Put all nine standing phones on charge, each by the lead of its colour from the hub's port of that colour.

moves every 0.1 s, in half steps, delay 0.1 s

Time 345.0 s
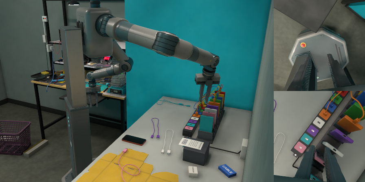C520 R599639594500598519600499505025e535543537 L411715749506597477597500526040e481618739

R376550376412508499500e497504497
R375556386412512499500
R373558394412514499500
R369564403413516502500
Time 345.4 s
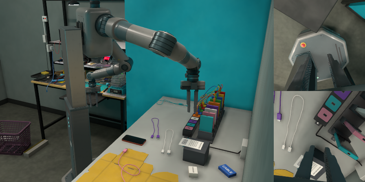C520 R578648574499595470600501500025e532543534 L411715749506597477597500526040e481618739

R370570409415516502500
R372578418419516505500
R389588432431514506500e552608591
R417602451448510504500e540610590
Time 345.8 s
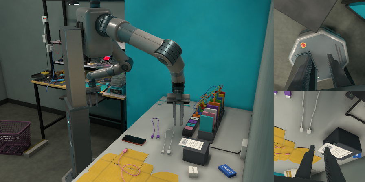C520 R557661558493571430599500490025e539555543 L411715749506597477597500526040e481618739

R447602471468506503500e526596578
R472590487483504502500
R487562495
R494534501
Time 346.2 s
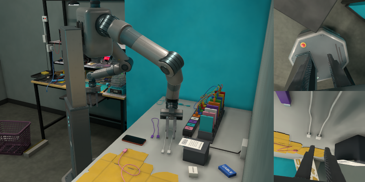C520 R549677553488555418599500486025e545571557 L411715749506597477597500526040e481618739

hold
hold
hold
hold
R494502480502502500500
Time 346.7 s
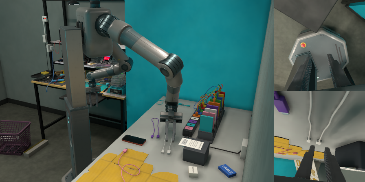C520 R548680553488556418599500486025e545575559 L411715749506597477597500526040e481618739

R489510458500506500500
R484520439500510498500
R483530434500512498500
R487536450
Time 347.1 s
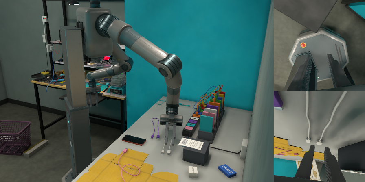C520 R547683546485556418598500482025e543574557 L411715749506597477597500526040e481618739

R492536473
R496526491
R496512499500500500500
hold
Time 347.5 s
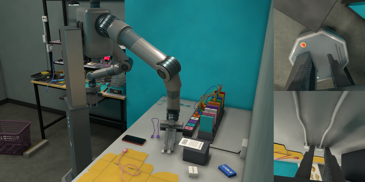C520 R546689541483556419598500479025e541577556 L411715749506597477597500526040e481618739

hold
hold
R498500500500500500475
hold
hold
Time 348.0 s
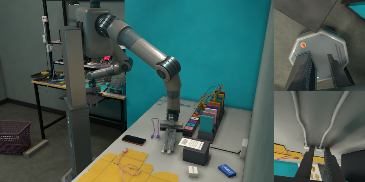C520 R546689541483556419598500479017e541577556 L411715749506597477597500526040e481618739

hold
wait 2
R496474499
R497446503502500499500
R503410523511502496500
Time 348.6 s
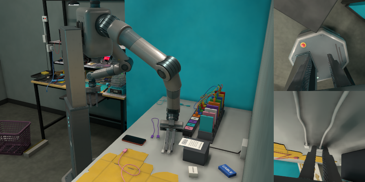C520 R546687541483556419598500479016e541577556 L411715749506597477597500526040e481618739

R508392551524504495500e490408440
R519394593541506491500e484400437
R527410630557508487500e477408441
R534430658570510484500e472420446
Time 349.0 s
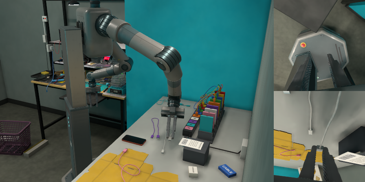C520 R548671551484569429597500478016e539563546 L411715749506597477597500526040e481618739

R539442672577512479500
R545454680579514478500
R550464685580516476500
R551478689583516472500
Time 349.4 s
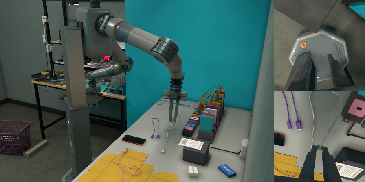C520 R555661579490593466596500471016e534551538 L411715749506597477597500526040e481618739

R552492694583518471500
R548502696586516467500
R546508696585514465500
R554522679583512464500
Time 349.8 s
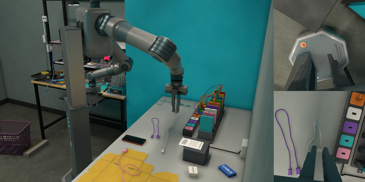C520 R564661611506599512592499461016e532550535 L411715749506597477597500526040e481618739

R569536650576510467500e511554523
R590552579555506478500e522544530
R608556512e536522537
R608544468512502495500e544500539
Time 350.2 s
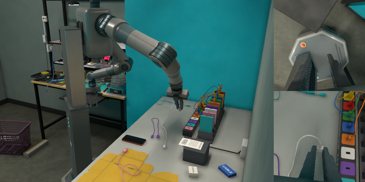C520 R576667632522585548590501457016e533557538 L411715749506597477597500526040e481618739

R599526458
R581510462e531488526
R565502468e513500513
R544500478e508508510
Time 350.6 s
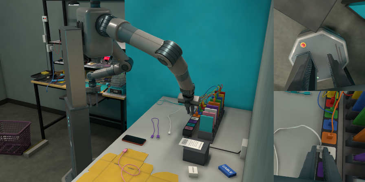C520 R593672626524583550590501456016e539556544 L411715749506597477597500526040e481618739

R526500488
R510500494500500498500
hold
hold
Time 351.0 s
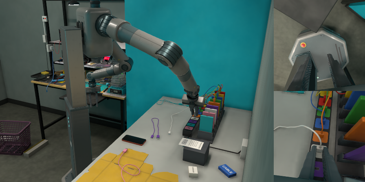C520 R597673623524583550590500456016e540557545 L411715749506597477597500526040e481618739

hold
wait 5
R495504503
R495510503
R495514503
